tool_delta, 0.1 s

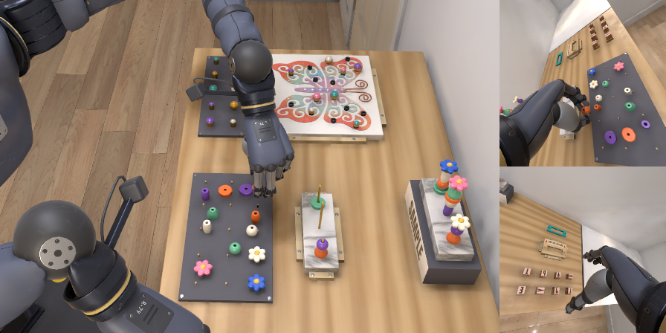R -78 647 299, 0 100 0, 91 0 -41, 96, tips 15 -12 123, 21 106 124, 4 106 125, -13 107 122, -28 104 102. L 19 809 710, 0 100 0, -29 0 96, 13, tips 15 -32 124, 23 -61 125, 6 -59 125, -10 -41 57, -21 -40 52. Camera 890, 0 73 68, 100 0 0

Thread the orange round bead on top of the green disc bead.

R500500500 L481495491500500483487t500489497i499505499m500505498r500499499l500500500
